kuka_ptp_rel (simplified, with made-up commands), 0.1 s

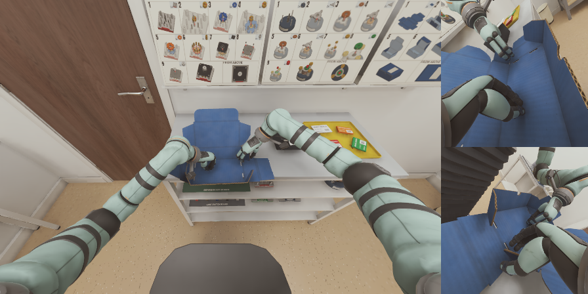R joints 55 38 -46 77 122 -93 -47, 493 -115 32, 7 0 -100, -35 94 -2, 31, tips 13 18 104, 18 61 105, 3 62 105. L joints 33 23 -31 104 68 -90 19, 454 49 15, 0 0 -100, -57 82 0, 2, tips 13 -32 105, 18 -46 105, 3 -47 105. Torso joints 284. Base. Head 0 45. Camera 115 0 549, 65 0 -76, 0 -100 0

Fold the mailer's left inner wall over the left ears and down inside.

R: GRIP(22.9)
R: SET_index({index_x 0.0, index_y -1.7, index_z 0.0})
R: SET_middle({middle_x 0.0, middle_y -1.7, middle_z 0.0})
L: GRIP(5.4)
